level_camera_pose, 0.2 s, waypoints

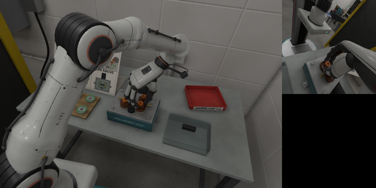R 22 575 555, -5 100 -3, -94 -6 -33, 29, tips 21 41 176, 34 91 178, 9 92 178, -14 57 93, -31 56 85. Base. Camera 699, 3 68 73, 100 -4 0
R506644389495600497406494467029t500500500i500500500m500500500r500500500l500500500 B500500500

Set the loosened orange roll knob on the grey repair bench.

R506644389494600498406494467020t500504500i500496500m500494499
